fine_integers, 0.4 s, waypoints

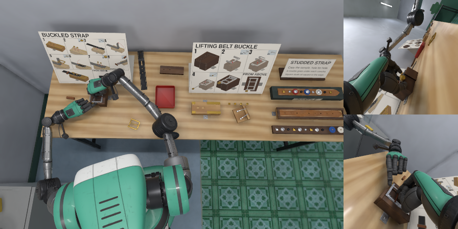R 601 136 65, -1 25 -97, -3 97 25, 0, tips 21 44 80, 17 50 125, 6 43 74, -10 40 66, -22 39 60. L 559 166 50, 51 -64 -58, 13 72 -68, 17, tips 15 -26 125, 14 -72 126, 7 -44 72, -10 -40 66, -21 -39 59. Base. Camera 120 -187 1149, 28 -5 -96, -16 -99 1
60096,13621,6509,459,-31107,-4026,0,2073,4417,8014,1680,5009,12518,607,4345,7442,-953,4043,6637,-2222,3878,5979,55921,16599,4969,-1038,23919,-10025,1720,1504,-2563,12459,1415,-7166,12603,660,-4400,7222,-983,-3987,6581,-2106,-3873,5931,0,0,0

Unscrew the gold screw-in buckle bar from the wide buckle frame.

60215,13564,6292,536,-31016,-3961,0,2071,4428,8002,1680,5209,12518,609,4312,7523,-950,4043,6628,-2173,3810,6018,55538,16279,5190,1826,24773,-2010,1587,1543,-2553,12430,1487,-6829,12550,660,-4400,7422,-995,-3982,6512,-2073,-3878,5942,-4,9,-1
